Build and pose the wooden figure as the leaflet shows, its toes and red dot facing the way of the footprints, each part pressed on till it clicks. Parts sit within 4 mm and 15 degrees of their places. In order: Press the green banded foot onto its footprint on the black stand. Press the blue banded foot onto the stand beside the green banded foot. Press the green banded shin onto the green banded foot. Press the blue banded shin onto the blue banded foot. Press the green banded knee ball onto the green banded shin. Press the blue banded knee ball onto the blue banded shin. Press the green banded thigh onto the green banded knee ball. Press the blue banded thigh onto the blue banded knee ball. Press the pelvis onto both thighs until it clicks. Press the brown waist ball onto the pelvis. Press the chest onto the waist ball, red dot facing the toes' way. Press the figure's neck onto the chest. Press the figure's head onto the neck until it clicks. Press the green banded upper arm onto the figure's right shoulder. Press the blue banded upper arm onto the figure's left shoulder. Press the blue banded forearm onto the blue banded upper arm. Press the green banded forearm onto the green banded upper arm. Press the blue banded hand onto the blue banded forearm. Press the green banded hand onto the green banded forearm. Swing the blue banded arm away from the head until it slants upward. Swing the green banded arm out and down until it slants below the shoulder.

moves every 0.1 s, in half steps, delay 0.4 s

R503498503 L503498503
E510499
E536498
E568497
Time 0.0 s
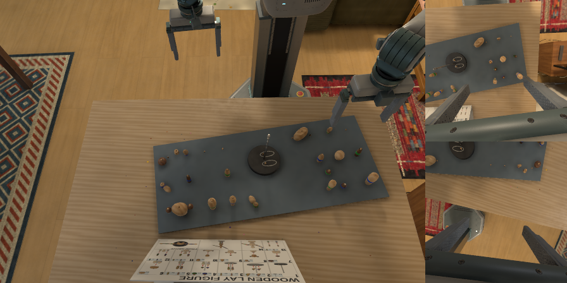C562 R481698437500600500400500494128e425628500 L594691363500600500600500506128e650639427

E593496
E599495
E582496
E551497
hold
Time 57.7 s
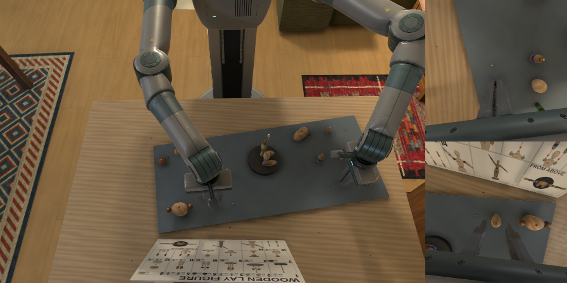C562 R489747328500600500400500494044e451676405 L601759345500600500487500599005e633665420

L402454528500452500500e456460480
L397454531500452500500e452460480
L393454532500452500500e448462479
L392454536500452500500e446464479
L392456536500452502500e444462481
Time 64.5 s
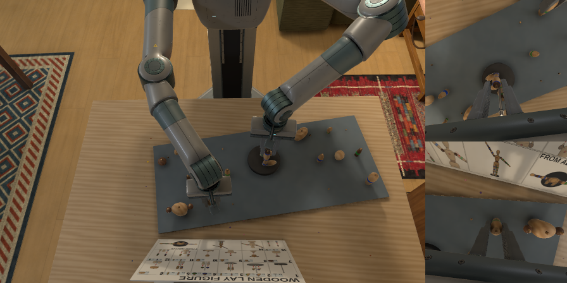C562 R489759328500600500400500495025e453683406 L538740366500600500401500514026e603640411

R538456567 L596488462500490500500
R547454587 L612494464500490500500
R558452600502498498500 L617500469500492500500e558518520
R563450605502496498500 L620504475500492498500
R567452608 L622508480500492498500
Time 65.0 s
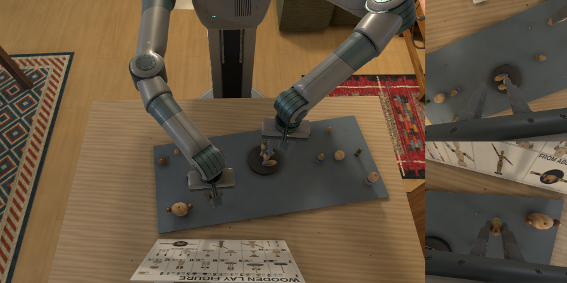C562 R492752333499600499400499495025e448679405 L547735361500600500401500510044e608639413

R569450606 L621510484e564538522
R569450602502498500500 L623512484498494500500e567544525
R574450598502496500500 L623514486498494500500e563542526
R579448593 L623514488498492500500
R579448587504496499500 L620516489500492498500
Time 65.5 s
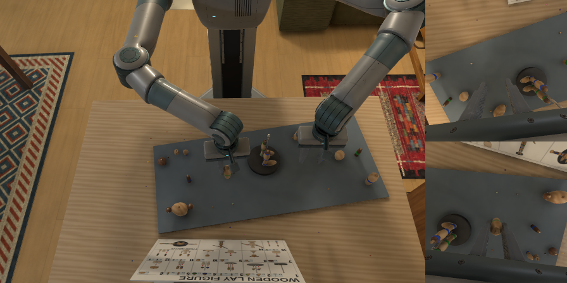C562 R505742353500600499400500493025e438672406 L572735354500600501400500504044e621642418

R579450575 L621514487500494498500
R575454560502496498500 L619516487500494498500
R571464542 L617518487498494500500
R562470522500496500500 L608520488498492500500
R548482506 L590520490
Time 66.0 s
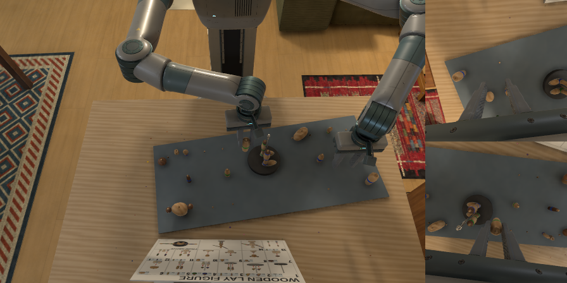C562 R521732372500600500400500491025e442666406 L598739351499600500400499499044e635649425

R533492498 L566522492500496498500
R517506496 L541524495
R506512497 L521522497
L508516499
hold
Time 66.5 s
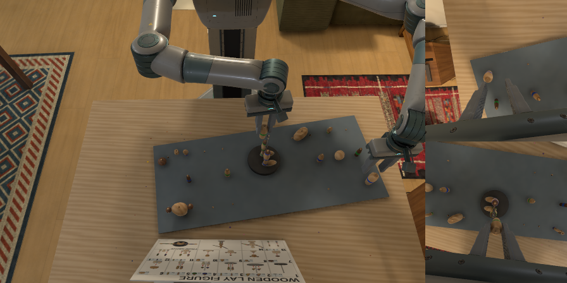C562 R535725378499600501401500489025e453661406 L622743348499600500400499495044e643656429

R500498502500498500500
hold
hold
hold
L497496504
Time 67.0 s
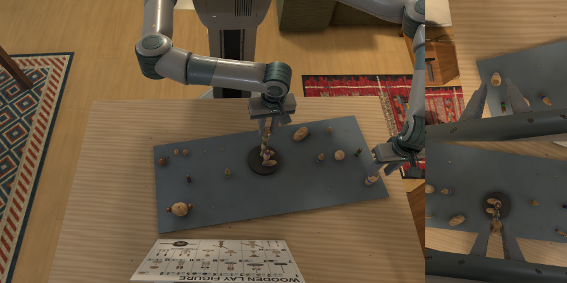C562 R536727377500600501401500488025e456663406 L626747347500600500400500494044e643659428

hold
R496498501
hold
hold
R498498502
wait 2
R498498502 L498500502
R498500500 L498514502
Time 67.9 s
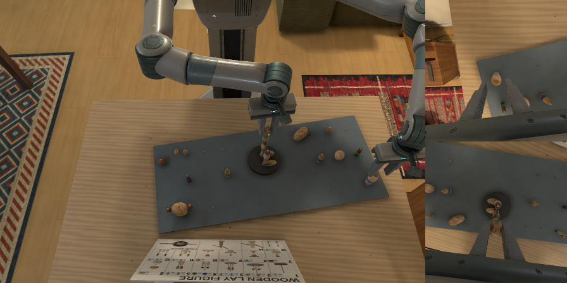C562 R536727377500600501401500488025e456663406 L626747347500600500400500494044e643659429

R500504498 L498532502
R500508500 L497546504e488520486
R500512500 L497550504e489524489
R498512502 L498542502
R497512504 L497532504
R497514504 L497520504
R497516504 L497512504498500500460
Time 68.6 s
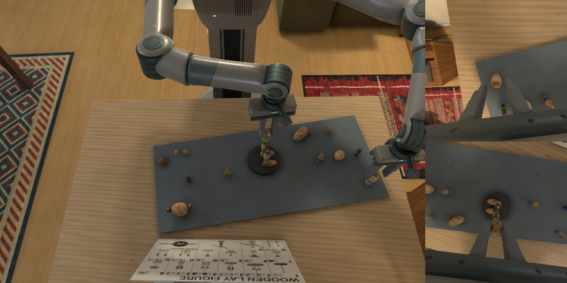C562 R536728377500600501401500488025e457663406 L626752347500600500400500494044e643661428

R497516504 L497504504498500500460
R497520504 L500502502500500500462
R498520502500500500500
R498518502
R496508501
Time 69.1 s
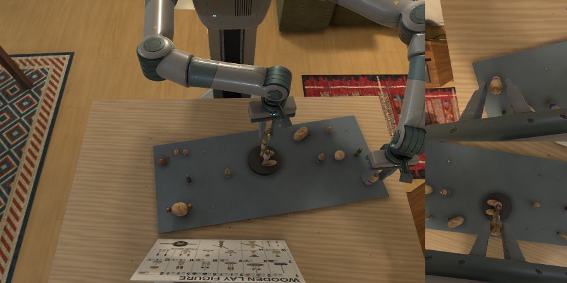C562 R537730376500600500401500488025e457664406 L626759347500600500400500494038e642664427

R496498501
R498496502
hold
hold
R497496504
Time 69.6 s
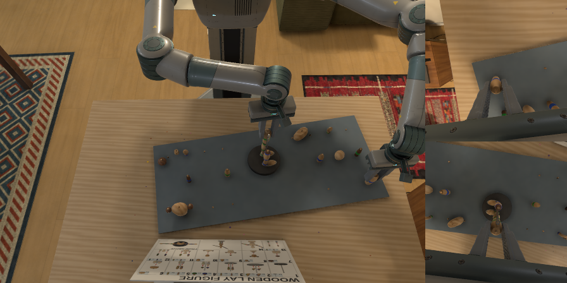C562 R537730377500600500401500488025e457665406 L626759347499600500400499494026e642664427

hold
hold
R498496502500500500518
hold
R498496502
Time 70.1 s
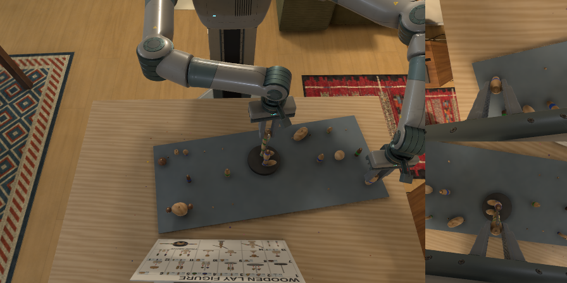C562 R537730376500600500401500488025e456665406 L626759347499600500400499494026e642664427

hold
R498496502 L498500502
R498488502 L498492502
R497478504 L497480504
R496468503 L493470505
R491460505 L487464508
